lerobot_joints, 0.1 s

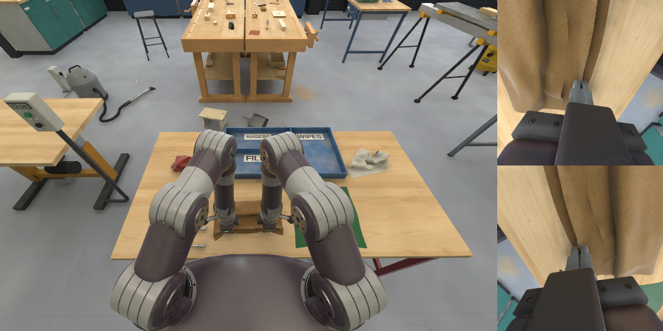R joints -22 55 23 110 1 -9 -70, 330 -80 813, 1 0 -100, 100 1 1, 6. L joints -21 61 12 118 -1 -11 -67, 325 85 813, 0 0 -100, -100 -1 0, 2. Torso joints 797. Base. Head 0 52. Camera 17 0 1666, 61 0 -79, 0 -100 0
{"right_j1.pos": -22.1, "right_j2.pos": 55.2, "right_j3.pos": 22.8, "right_j4.pos": 110.2, "right_j5.pos": 1.2, "right_j6.pos": -8.7, "right_j7.pos": -69.9, "right_grip.pos": 6, "left_j1.pos": -21.3, "left_j2.pos": 61.2, "left_j3.pos": 12.1, "left_j4.pos": 117.5, "left_j5.pos": -0.8, "left_j6.pos": -10.7, "left_j7.pos": -67.4, "left_grip.pos": 2, "t1.pos": 797.0, "forward.pos": 0.0, "left.pos": 0.0, "turn_left.pos": 0.0, "pan.pos": 0.0, "tilt.pos": 52.1}

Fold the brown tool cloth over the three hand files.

{"right_j1.pos": -22.9, "right_j2.pos": 54.6, "right_j3.pos": 24.1, "right_j4.pos": 111.8, "right_j5.pos": 1.6, "right_j6.pos": -11.0, "right_j7.pos": -69.4, "right_grip.pos": 8, "left_j1.pos": -22.3, "left_j2.pos": 60.3, "left_j3.pos": 13.2, "left_j4.pos": 119.3, "left_j5.pos": -0.5, "left_j6.pos": -12.7, "left_j7.pos": -66.7, "left_grip.pos": 5, "t1.pos": 796.6, "forward.pos": -0.1, "left.pos": 0.0, "turn_left.pos": 0.0, "pan.pos": 0.0, "tilt.pos": 52.1}
